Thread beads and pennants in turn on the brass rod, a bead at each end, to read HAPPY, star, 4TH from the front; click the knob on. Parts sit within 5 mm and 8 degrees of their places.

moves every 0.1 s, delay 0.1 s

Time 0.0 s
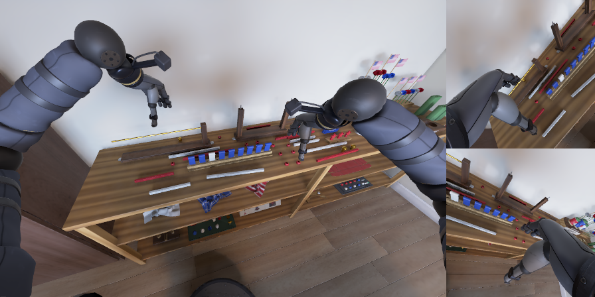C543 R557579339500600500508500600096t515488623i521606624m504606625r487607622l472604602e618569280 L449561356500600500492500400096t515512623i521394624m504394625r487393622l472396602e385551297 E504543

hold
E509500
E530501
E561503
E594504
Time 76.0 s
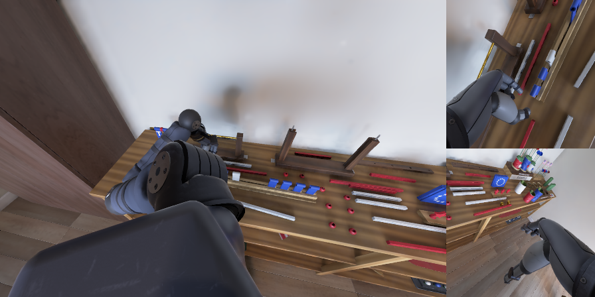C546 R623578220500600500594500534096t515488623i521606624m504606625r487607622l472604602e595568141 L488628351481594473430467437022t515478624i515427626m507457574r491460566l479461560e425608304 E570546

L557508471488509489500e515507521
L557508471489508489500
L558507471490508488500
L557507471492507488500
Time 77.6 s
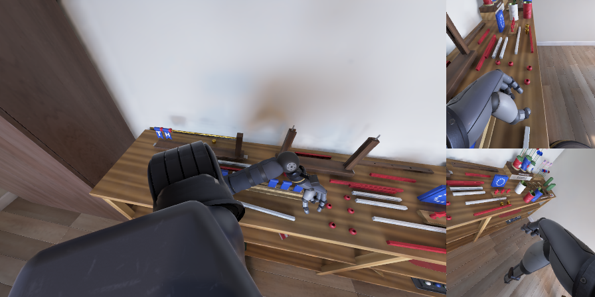C546 R623578220500600500594500534096t515488623i521606624m504606625r487607622l472604602e594568141 L586641303505584446401496484022t515478624i515427626m507457574r491460566l479461560e486630315 E570546

L538515489500504497500
L528514493500503497500
L519512495
L510507497
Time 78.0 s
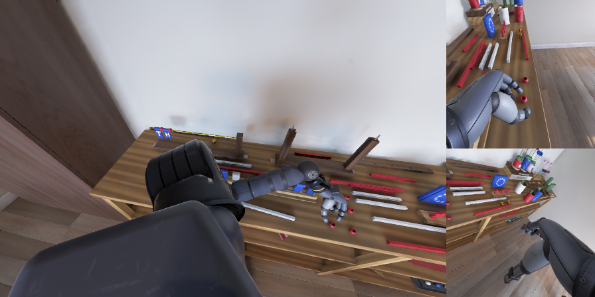C546 R623578220500600500594500534096t515488623i521606624m504606625r487607622l472604602e594568141 L604648298504584446400500492022t515478624i515427626m507457574r491460566l479461560e502629312 E570546

hold
hold
L500501501500500500500
hold
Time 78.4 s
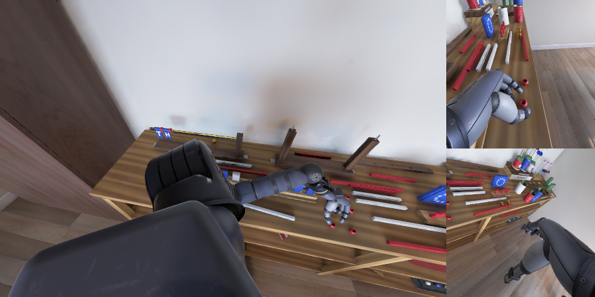C546 R623578220500600500594500534096t515488623i521606624m504606625r487607622l472604602e595568141 L605650297505584446400500492022t515478624i515427626m507457574r491460566l479461560e503629312 E570546

L500500500
L500501500
L501506500
L503511500
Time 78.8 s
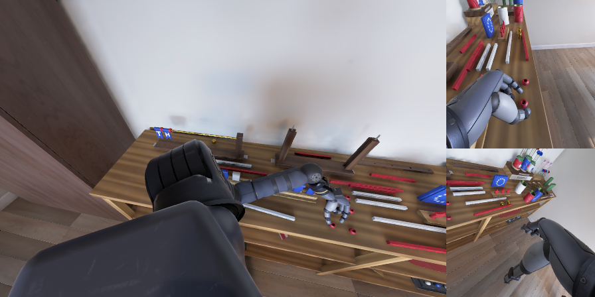C546 R623578220500600500594500534096t515488623i521606624m504606625r487607622l472604602e595568141 L606651298504584446400500492022t515478624i515427626m507457574r491460566l479461560e503629312 E570546

L503515500500501500500
L503516500
L502513500
L501509500
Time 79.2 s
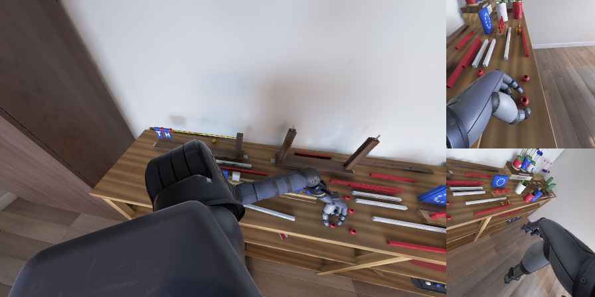C546 R623578220500600500594500534096t515488623i521606624m504606625r487607622l472604602e594568141 L607657298504584446400500493022t515478624i515427626m507457574r491460566l479461560e503629311 E570546

L500505499
hold
L500500500
hold
Lt500495500i500505500
L500499501i500506500
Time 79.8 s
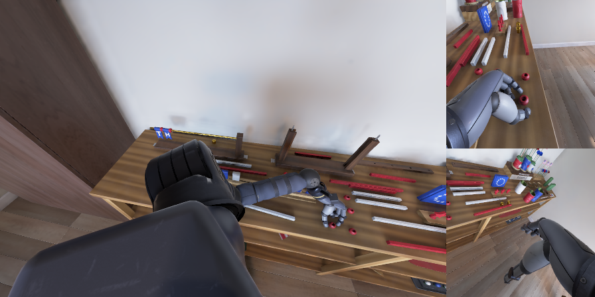C546 R623578220500600500594500534096t515488623i521606624m504606625r487607622l472604602e594568141 L607658298504584446400500493022t515478624i515428626m507457574r491460566l479461560e503629310 E570546

L501499501t500495500i500506500
L501499500t500495500i500506500
Lt500496500i500506500
Lt500496500i500506500
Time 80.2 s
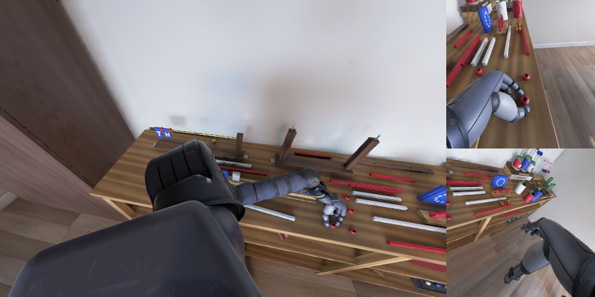C546 R623578220500600500594500534096t515488623i521606624m504606625r487607622l472604602e594568141 L607658298504584446400500492011t515472625i515435626m507457574r491460566l479461560e503629311 E570546

Lt500500499i500503500
Lt500493498i501507498m500500499r499500499l500500499
Lt501487496i502513495m500500497r500500497l500500497
Lt502482495i503517494
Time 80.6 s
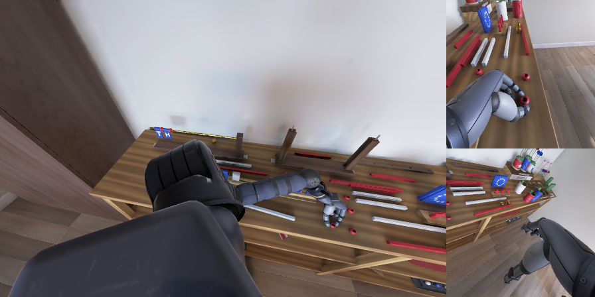C546 R623578220500600500594500534096t515488623i521606624m504606625r487607622l472604602e594568141 L607658298504584446400500493009t515471624i515438626m507457574r490460566l479461559e504629311 E570546

Lm500500497r500500497
Lt502482495m500500497r500500497l501499497
Lm500500497
Lm500500497r500500497
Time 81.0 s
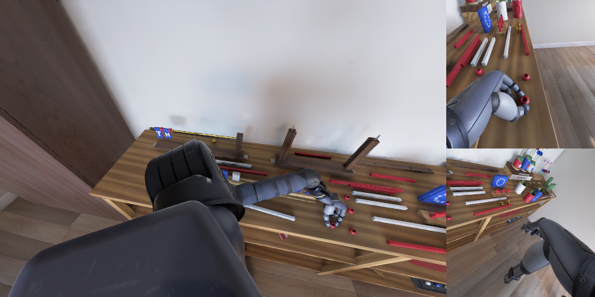C546 R623578220500600500594500534096t515488623i521606624m504606625r487607622l472604602e594568141 L607658298504584446400500493008t515470624i516438625m507456569r491460561l479460555e503629311 E570546

Lm500500497r500500497l500500498
L499498500
L498493501m500500497r500499497l500500498
L495486503501499501500
L489479507502499502500m500500497l500499498
